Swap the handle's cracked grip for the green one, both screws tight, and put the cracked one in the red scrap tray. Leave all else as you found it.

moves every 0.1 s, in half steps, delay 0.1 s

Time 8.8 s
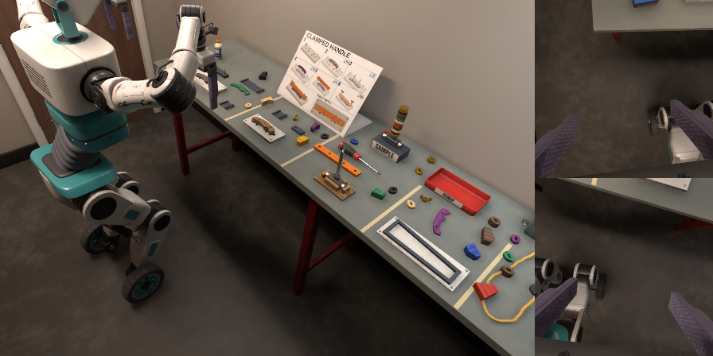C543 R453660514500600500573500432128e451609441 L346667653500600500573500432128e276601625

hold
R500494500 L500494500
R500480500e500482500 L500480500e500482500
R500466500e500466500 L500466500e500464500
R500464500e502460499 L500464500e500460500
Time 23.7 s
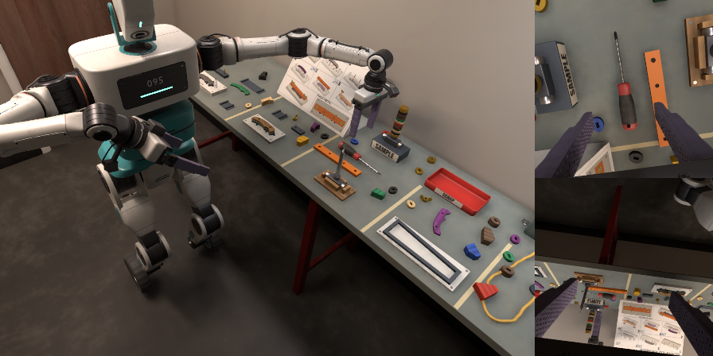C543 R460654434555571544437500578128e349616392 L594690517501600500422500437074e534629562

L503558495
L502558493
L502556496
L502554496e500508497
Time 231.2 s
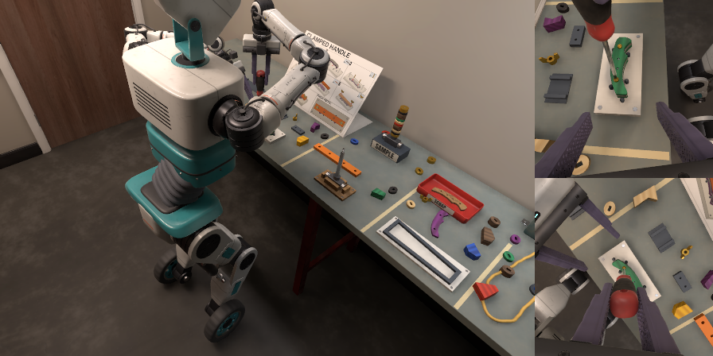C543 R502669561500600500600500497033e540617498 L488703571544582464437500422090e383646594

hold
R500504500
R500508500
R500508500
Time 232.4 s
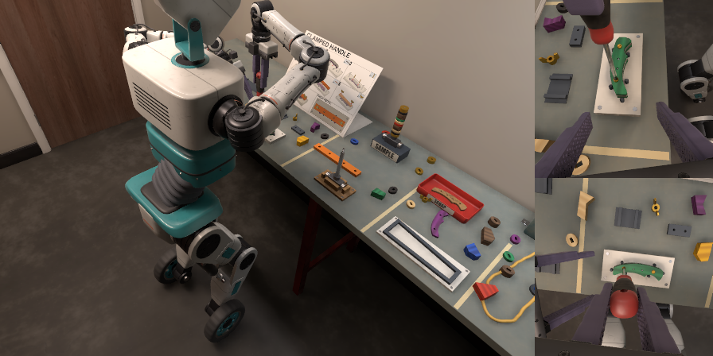C543 R502671561500600500554500416033e540616498 L488703571544582464437500422090e383646594

R500504503500610500500
R501504502500610500500
R501504502500610500500
R501504502500610500500e500486494
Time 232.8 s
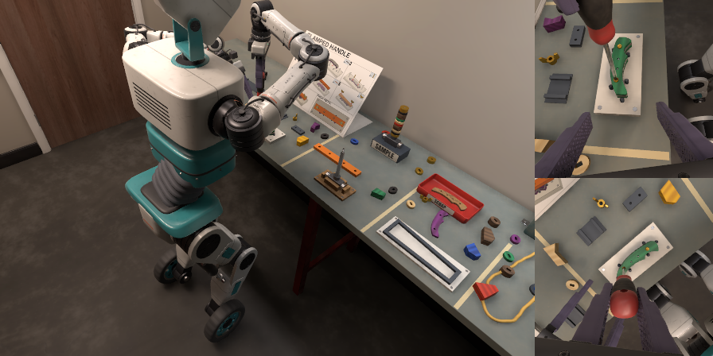C543 R502671562500600500474500403033e539615498 L488703571545582464437500422090e383646594

R501504502500610500500
R501504502500610500500
R501504502500610500500
R501504502500610500500
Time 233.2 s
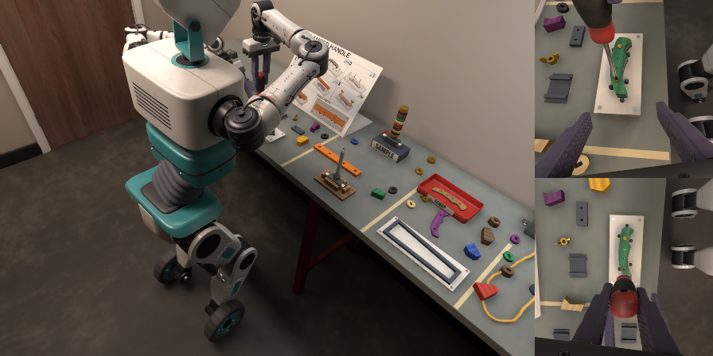C543 R502671562500600500411500454033e539612497 L488703571544582464437500422090e383646594

R501504502500610500500
R503504500500610500500
R503504500500610500500
R502504499500610500500
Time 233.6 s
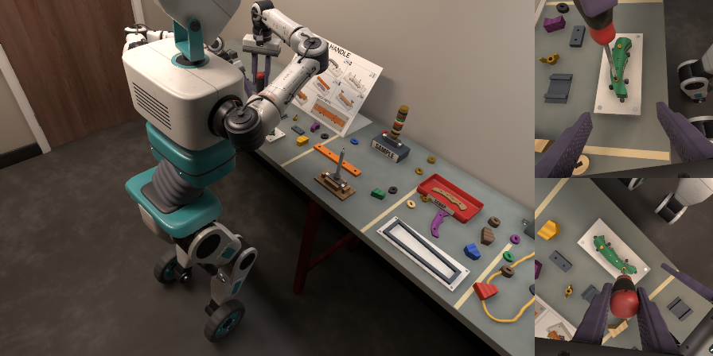C543 R503671562500600500410500544033e539609497 L488703571545582464437500422090e383646594

R502504499500610500500
R502504499500610500500
R500504500500610500500
R500504500500600500500
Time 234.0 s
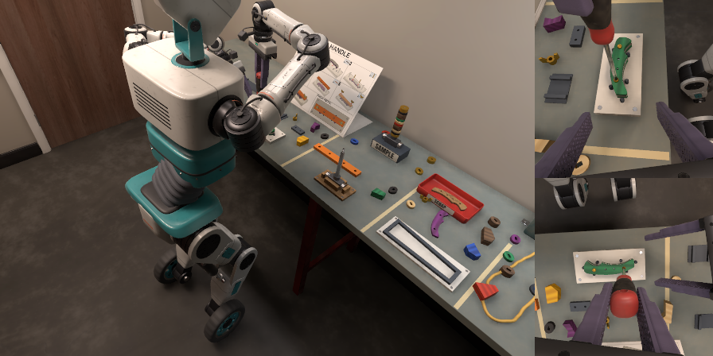C543 R503671562500600500472500596033e538606496 L488703571545582464437500422090e383646594

R500504500500582500500
R500502500
R500500500500502500500
R500494500500492500500
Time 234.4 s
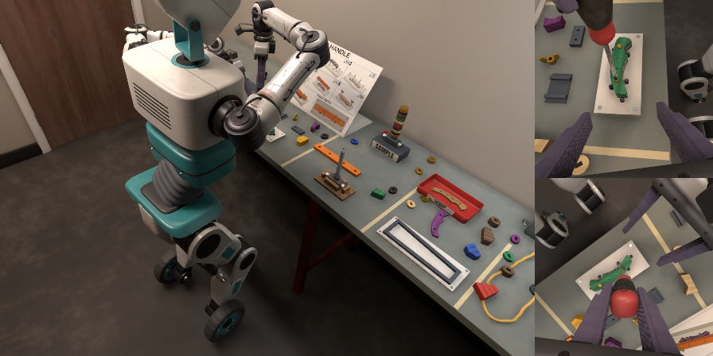C543 R503671562500600500505500600033e538604495 L488703571544582464437500422090e383646594

R500490500500490500500
R500490500500468500500
R498496501500440500500
R500500503500414500500
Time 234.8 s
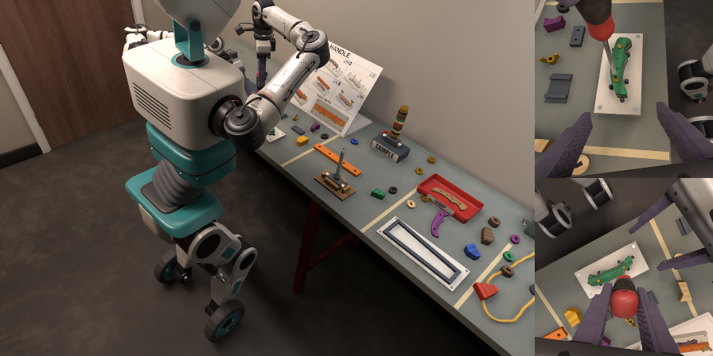C543 R503669562500600500479500598033e538605496 L488703571544582464437500422090e383646594

R500500503500398500500
R498500501500394500500
R498500501502392499500
R497500500500392500500
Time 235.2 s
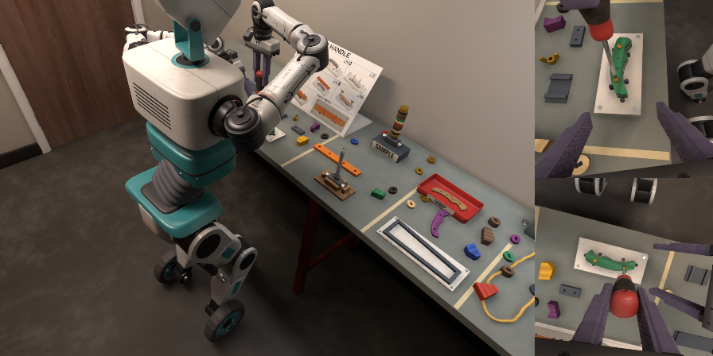C543 R503669562500600500421500562033e538607496 L488703571544582464437500422090e383646594

R498500501500392500500
R498500501501392502500
R499500498500392500500
R499498498500392500500
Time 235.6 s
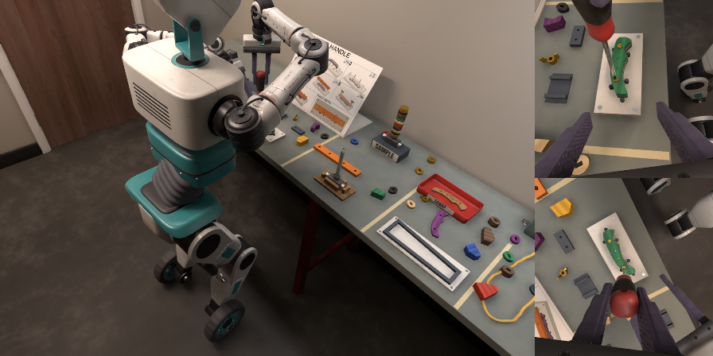C543 R502669562500600500403500474033e539611497 L488703571544582464437500422090e383646594

R497500500500392500500
R499500498500392500500
R499500498500390500500
R500500497500390500500
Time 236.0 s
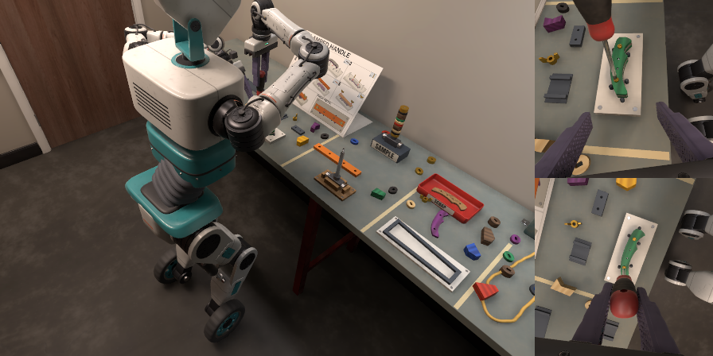C543 R502669562500600501445500416033e539613497 L488703571544582464437500422090e383646594

R500500497499392498500
R500500497499392498500
R499500498500392500500
R500498500500392500500
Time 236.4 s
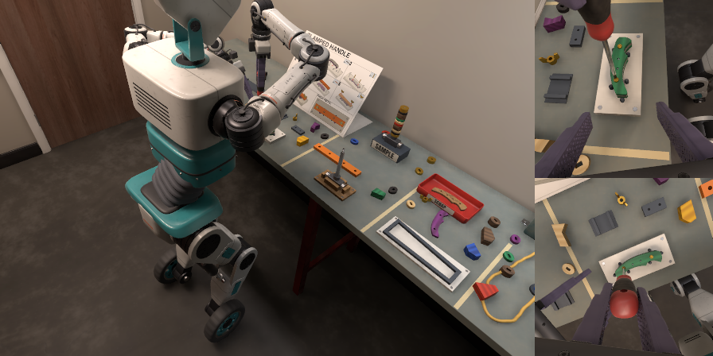C543 R502669562500600500535500406033e540615498 L488703571544582464437500422090e383646594

R502498499500392500500
R502500499500392500500
R502500499499394498500
R502500499499406498500
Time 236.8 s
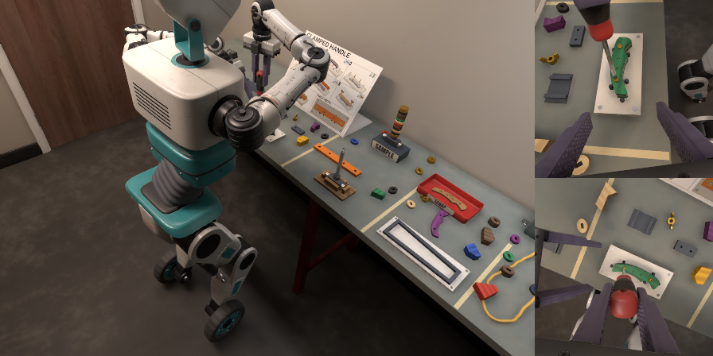C543 R502669561500600500588500453033e540617498 L488703571544582464437500422090e383646594

R500500500500424500500
R500500500500456500500
hold
R500500500
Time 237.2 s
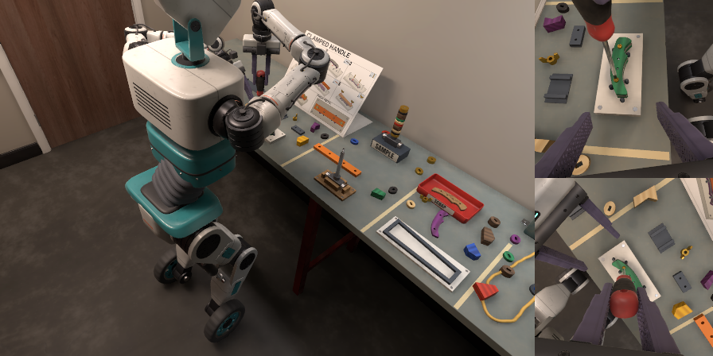C543 R502669561500600500600500497033e540617498 L488703571544582464437500422090e383646594

R500500500500500500500
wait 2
R500502500
R500506500
R500510500
R500510500500506500500
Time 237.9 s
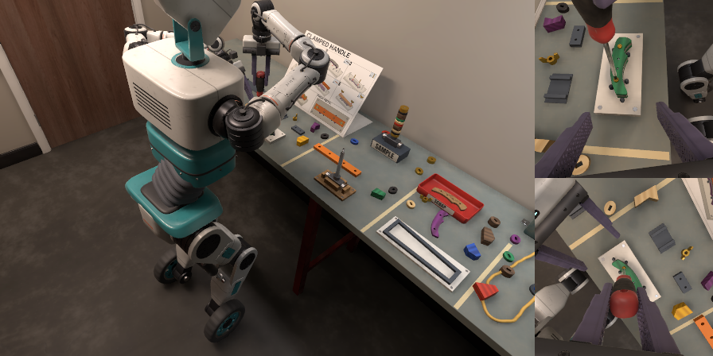C543 R502670561500600500600500497033e540618498 L488703571544582464437500422090e383646594

R500504500500536500500
R500504500500570500500
R500504500500592500500
R498504501500604500500
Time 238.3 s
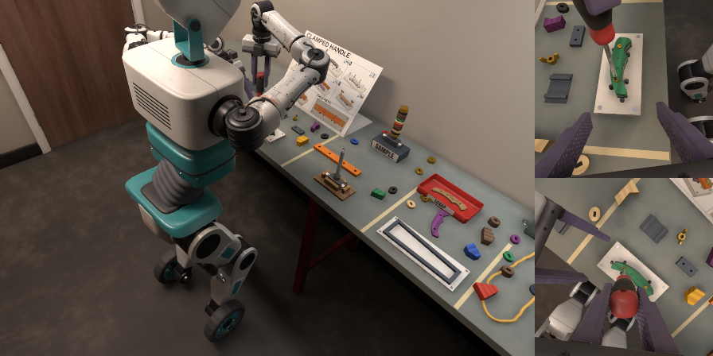C543 R502671561500600500588500453033e540618498 L488703571545582464437500422090e383646594

R498504501500608500500
R498504501500610500500
R500504503500610500500
R500504503500610500500
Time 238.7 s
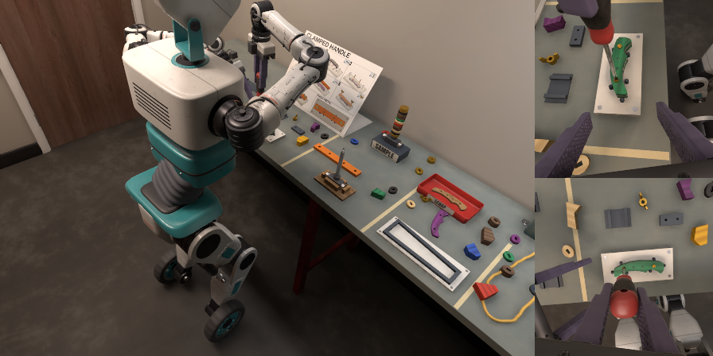C543 R502671561500600500536500407033e540616498 L488703571544582464437500422090e383646594

R501504502500610500500
R501504502500610500500
R501504502500610500500
R501504502500610500500
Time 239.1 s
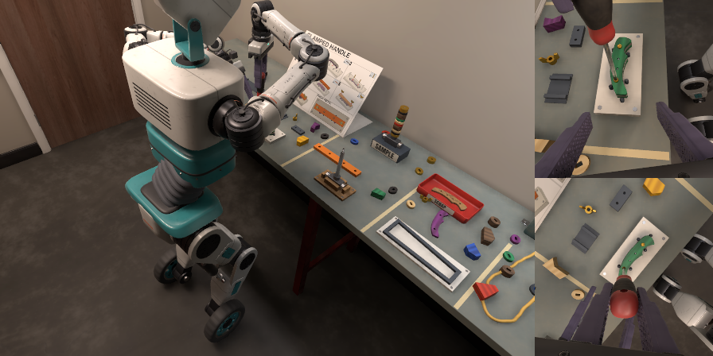C543 R502671562500600500455500411033e539615498 L488703571545582464437500422090e383646594

R501504502500610500500
R501504502500610500500
R501504502500610500500e499484496
R501504502500610500500
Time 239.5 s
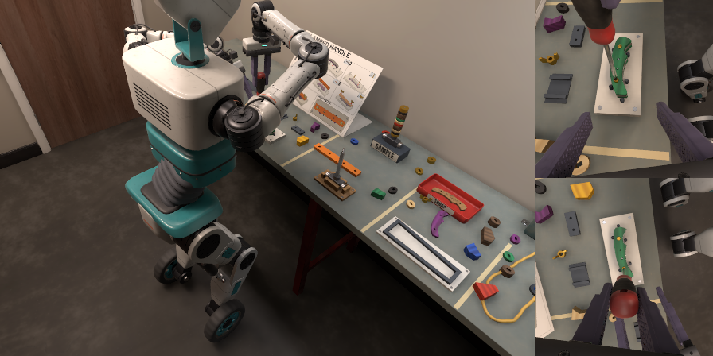C543 R502671562500600500404500473033e539613498 L488703571545582464437500422090e383646594

R503504500500610500500
R502504499500610500500
R502504499500610500500
R500504500500610500500
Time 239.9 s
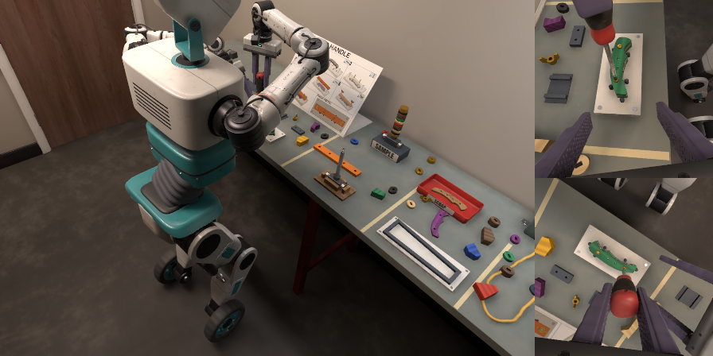C543 R503671562500600500415500553033e539610497 L488703571545582464437500422090e383646594

R500504500500610500500
R500504500500610500500
R500504500500600500500
R500504500500582500500
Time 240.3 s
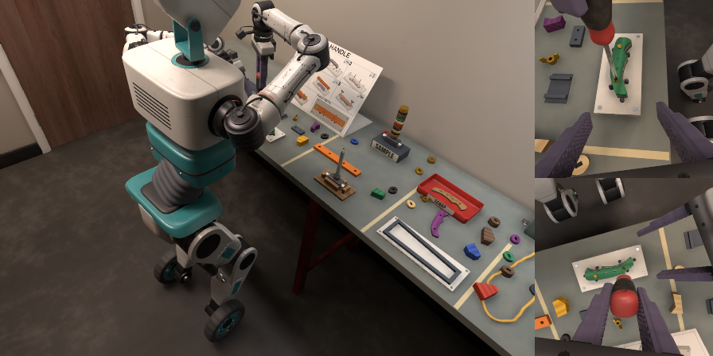C543 R503671562500600500481500598033e539607496 L488703571545582464437500422090e383646594

R500502500
R500500500500502500500
R500494500500492500500
R500490500500490500500
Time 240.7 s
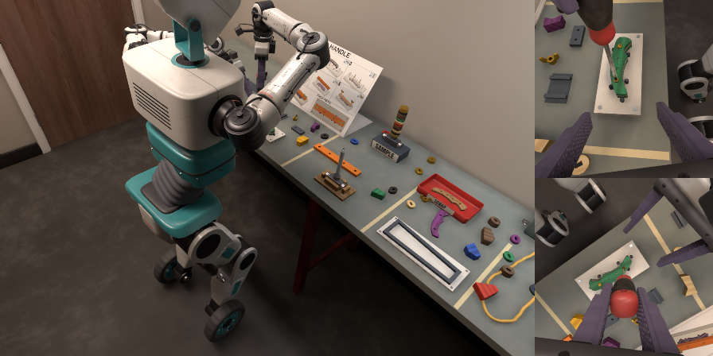C543 R503671562500600500503500600033e538605495 L488703571544582464437500422090e383646594

R500490500500468500500
R498496501500440500500
R500500503500414500500
R498500501500398500500
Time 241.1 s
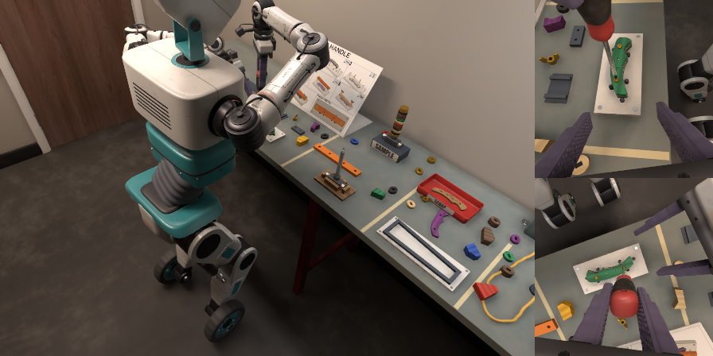C543 R503669562500600500462500592033e538607496 L488703571544582464437500422090e383646594

R498500501502394499500
R498500501500392500500
R498500501500392500500
R497500500501392502500
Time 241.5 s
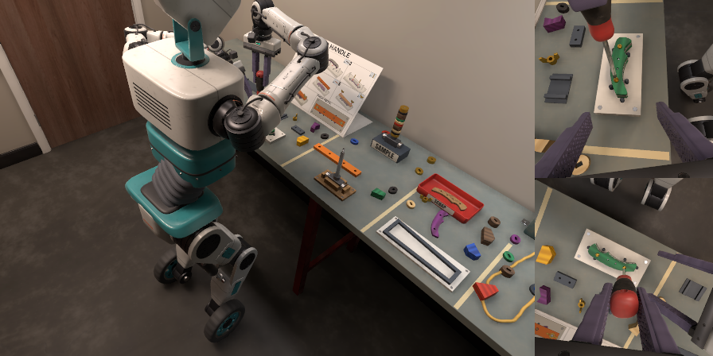C543 R503669562500600500410500544033e538609497 L488703571544582464437500422090e383646594

R499500498500392500500
R500498500500392500500
R497500500500392500500
R499500498500392500500
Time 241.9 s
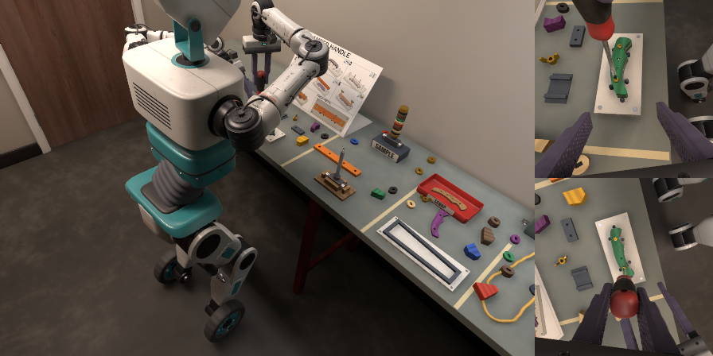C543 R502669562500600500407500464033e539611497 L488703571544582464437500422090e383646594

R499500498500392500500
R499500498500392500500
R499500498500390500500
R499500498500390500500
